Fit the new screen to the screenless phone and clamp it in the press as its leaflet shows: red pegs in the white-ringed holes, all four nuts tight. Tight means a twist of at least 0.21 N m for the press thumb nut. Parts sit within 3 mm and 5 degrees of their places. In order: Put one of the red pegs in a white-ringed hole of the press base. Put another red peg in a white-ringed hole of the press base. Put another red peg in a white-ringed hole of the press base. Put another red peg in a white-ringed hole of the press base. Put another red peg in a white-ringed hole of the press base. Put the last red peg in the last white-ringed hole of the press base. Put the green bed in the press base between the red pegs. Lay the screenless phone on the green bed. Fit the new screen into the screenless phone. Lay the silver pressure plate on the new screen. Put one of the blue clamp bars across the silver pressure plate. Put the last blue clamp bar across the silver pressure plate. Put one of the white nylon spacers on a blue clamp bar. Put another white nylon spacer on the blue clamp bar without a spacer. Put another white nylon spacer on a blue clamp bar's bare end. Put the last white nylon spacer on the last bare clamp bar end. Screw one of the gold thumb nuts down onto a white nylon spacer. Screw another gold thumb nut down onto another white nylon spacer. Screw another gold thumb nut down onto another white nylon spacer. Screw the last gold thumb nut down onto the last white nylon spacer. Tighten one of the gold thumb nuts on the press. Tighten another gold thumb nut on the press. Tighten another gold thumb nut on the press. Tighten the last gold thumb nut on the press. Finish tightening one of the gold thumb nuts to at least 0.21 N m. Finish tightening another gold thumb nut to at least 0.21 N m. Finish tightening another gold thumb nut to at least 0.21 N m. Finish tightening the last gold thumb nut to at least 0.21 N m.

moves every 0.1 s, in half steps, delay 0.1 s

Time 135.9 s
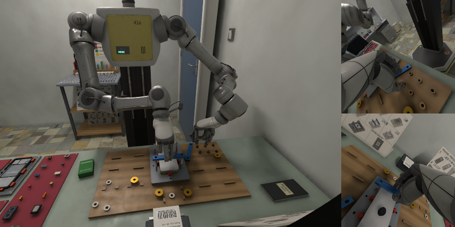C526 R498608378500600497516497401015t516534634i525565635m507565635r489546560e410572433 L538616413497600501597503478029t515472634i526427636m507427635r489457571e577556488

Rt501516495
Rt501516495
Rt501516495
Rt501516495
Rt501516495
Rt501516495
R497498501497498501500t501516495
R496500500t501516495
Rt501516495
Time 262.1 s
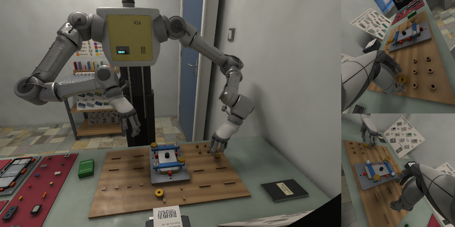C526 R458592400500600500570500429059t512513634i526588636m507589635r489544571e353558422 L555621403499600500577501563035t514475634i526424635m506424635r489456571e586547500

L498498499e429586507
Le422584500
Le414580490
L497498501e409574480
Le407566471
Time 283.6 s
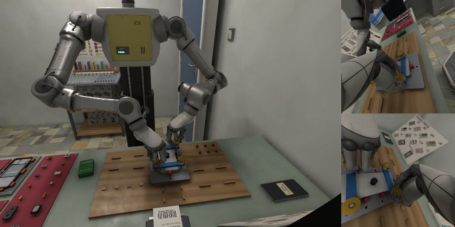C526 R487612376500600501576501434020t515532634i526568635m506568635r489543567e381557412 L508613408502600500589499545021t515469634i526432635m507432635r489457565e570565495

R499498502497506501500m500501500 L500498500502506501500m501499500
R499498502497438501500t500499500i500501500m500501500 L498498499502438501500t500501500i500500499e474538555
R496498502500398500500i500501500 L496498502500398500500i500501500
R495498504500388500500 L495498504499388502500e403592600
R496496500501396498500 L497498501497396501500
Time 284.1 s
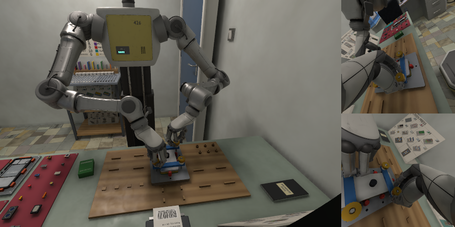C526 R487613377499600500584501445025t515529634i526569635m507570635r489543569e380555410 L508613408501600501582499557025t515471634i526430635m507430635r489457566e568567498

R497496498504410498500m500500499 L499498502498408499500m499500499
R495494497503422499500i500499500r500500502 L499498502499418497500i499499501m499501500r500500505
R497494498501434498500i500496500 L499498502498430496500m499504500
R497494501503448499500t500503500i499498500m500499500 L496498502498448496500m500503501
R499496502503492499500t501512497i499494498m500495499r500500499 L495498504499494497500m500504500
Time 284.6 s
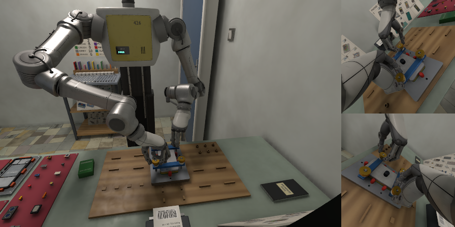C526 R487613376500600499598501521025t515529634i526570636m506571635r489543570e386528394 L508613408499600500516500599025t515472634i525430636m507431635r489457570e539586513

R498498503502544501500t502520494i498490496m500491497r500500497e472524511 L496500502499544497500t501493499i500504499m500502499
R498498503502574501500t502522493i498488496m500491496e450560527 L499500502499574497500t501485497i499508498m500506497r500500497
R500498507500588500500t502521493i498487496m500490496r500500497 L499498502500588500500t502477493i499512496m500509495e628434451
R501498506498596499500t501521494m500491497r500500497 L497498501502596501500t502478493m500510496r500500497
R501498506497604498500t501521493r500500497 L497498501502604501500t502478493i498512496m500511496r500500497e618408412
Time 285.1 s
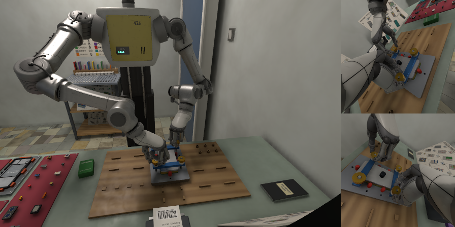C526 R486613376498600501599502486020t516532634i526569635m507568634r489543568e380538399 L508613408502600500550500586021t515469634i525432635m507432635r489457569e554578508

R501498503497610498500t501519494i498490497m499492497 L499498502501608503500t502480494i498510497m500509497
R501496503497594498500t500509498i499496499m500497499r500501500 L499496502502594504500t501491498i499504499m500504499r500500499
R501496503497568498500t500500499i500501500m500501500r500500502 L499496502502566504500t500500499i501500500m499500500r500500502
R499496502497508501500t500499500 L499496502502506501500t500501500i500499500m500500499e499498490
R501498503497438501500i500501500m500501500 L499498502502438501500t500501500m500499499e472542558
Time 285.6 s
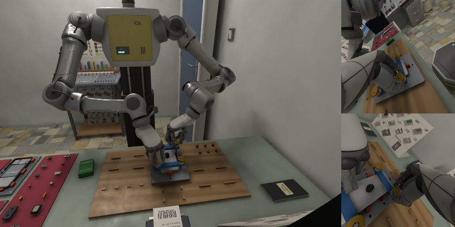C526 R487613376501600501556500417022t515530634i526569635m507568635r489544566e385563417 L508613408501600499598499521022t515470634i526431635m507432635r489457567e575558486

R498498503499396502500i500501500 L496498502500398500500t500501500i499500499
R496498502500386500500 L496498502498388499500e406594599
R496496500502398497500m500500499 L497498501497398501500
R497494498504414498500 L499498502497410501500
R497494498503424499500i499500500m500501500r500500505 L499498502499420497500i500498501m500499501r500500503
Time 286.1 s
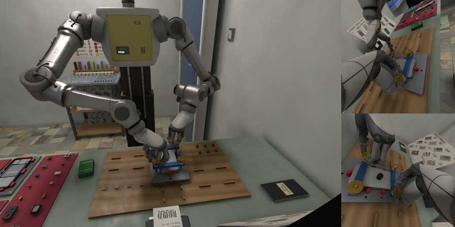C526 R487613377499600499598501481025t515529634i526570635m507571635r489543567e379541401 L508613408499600501555500583025t515471634i526430635m507430634r489457568e558576506

R498494499503434499500t500500501i499496500m500502501 L496498502499432497500i500502501
R499494502503444499500t500502500i499499500m500501501 L496498502498444496500t500494499i500501500m500501500r500500502
R499496502503486499500t501511498i499495499m500496499r500501499 L496498502498486496500t501485497i499506498m500506498r500499498
R496498502500538500500t502519494i499491497m500492497r500500497e474518507 L494500501499538497500t502478494i498510497m499510496r500500497
R498498503500568500500t501517494r500500497e450552523 L497500501501570498500t502479494i498510497m499510496r500500497
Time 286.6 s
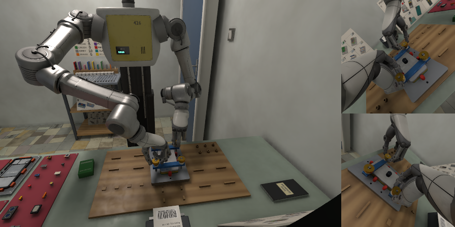C526 R487613376500600500596500529024t515530634i525570636m507571635r489544571e388525393 L508613408500600500508500600023t515469634i526430635m507431635r489456571e537586513

R501498506500582500500t501515495i498489497r500500497 L497498501500584500500t502479493i499510497r500500497
R501498506501590498500t501517495i498489497m500494498r500500497 L497498501500592500500t501479494r500500497e624422439
R501496506498598496500t501520494i498488497m500493498r500500497 L497498501501598503500t501479493r500500497
R501496506497606498500t501520493i498489496m500494498r500500497 L497498501501606503500t501479493r500499497e597406400
R502496504497602498500t501512497i499494498m500497499r500500499 L499498502501598503500t501488497i499505499m500505499r500500499
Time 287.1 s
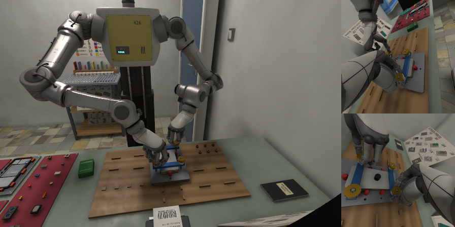C526 R486613376499600501590501456021t516532634i526570635m507569634r489544566e378547405 L508613408502600500575499566020t515468634i526432635m506432634r489456566e567569500

R502496504497578501500t500501500i500499500m500500499r500500501 L499498502501576503500t500499500i499500500m500501500r500500502
R501496503497548501500t500499500i500501500m500501500r500500502 L497496501503548502500t500501500i500499500m500499500
R501496503497522501500i500501500m500501500 L497498501502522501500t500501500
Ri500501500m500501500
hold
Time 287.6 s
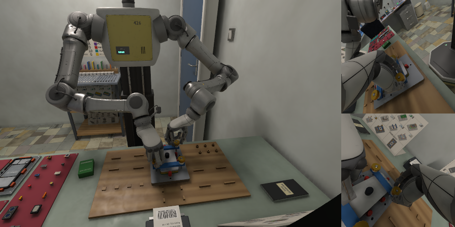C526 R487613376500600500550500413025t515529634i526570635m507570634r489544566e386563418 L508613408501600500599500514024t515470634i526430635m506431635r489456566e577556484

hold
hold
R499500502500454500500t500502499e471466467 L497498501500454500500e488526542
R499500502500408500500 L497498501500408500500
R494498501500388500500t501503499 L495498504500390500500e433586605
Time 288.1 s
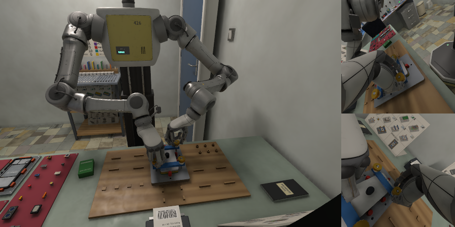C526 R487613377499600500560500420025t515529634i526571635m507571634r489544567e385561415 L508613408501600500597499526024t515470634i526429635m506431635r489456566e576557487

R496496502503388499500m500499500 L495496504498390499500
R496494500504402498500m500498500 L499498502498402499500
R496494495504418498500 L499498502498416499500t500498499
R496496495504428498500t500499501i500498500m500502501r500500505 L499498502497424498500t500499500i500500501m501498501r500501505
R497494498501438498500t500498501i500495500 L496498502498434496500t500497499i500499500m501499500
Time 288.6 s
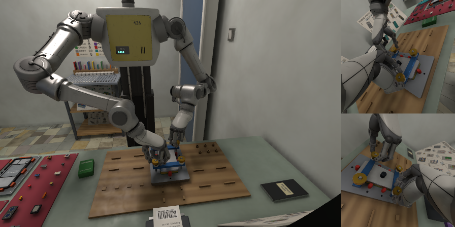C526 R487613377499600499600501499024t515530633i526571635m507571634r489544567e383531396 L508613408499600501539499592024t515471634i526430635m506431634r489456567e554579509

R499492502501452498500t500501500i500498499m500500501 L496498502499450497500t501489498i499504499m501504499r500500502
R498496503502496501500t501510497i499494498m500495498r500500499 L496498502499496497500t502480495i498508498m500509497r500500497
R496498502502542501500t502519495i498491497m500491497r500500497e476512504 L496500502499544497500t502477493i498510497m500510496
R498498503502566501500t502521494i498490497m500491496e453544518 L497500501498568499500t502478493r500500497
R500498504501578498500t501518495i498488497r500500497 L497498501500578500500t502478493i499511497r500500497e611438457
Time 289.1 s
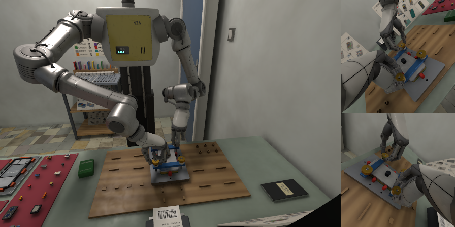C526 R487613376499600500599501517021t516532633i526570635m507570634r489544570e387525393 L508613408501600500521500598021t515468634i525431635m507432634r489457568e545583511

R500498504499586497500t501520494i498488497m499491497r500500497 L496498502502586501500t502478493r500500497
R500498504497594498500t501520493r500500497 L496498502501594503500t502478493r500499497
R501498503497604498500t501520493r500500497 L496500502501602503500t502478493i499510497r500499497e593404403
R499498502497602498500t501513497i499493498m500495498r500500499 L498498503501598503500t501486496i499506498m500505498r500500499
R499496502498580499500t500503500i500499500m501500500r500500501 L498498503503578502500t500498500i500501500m500501500r500501501
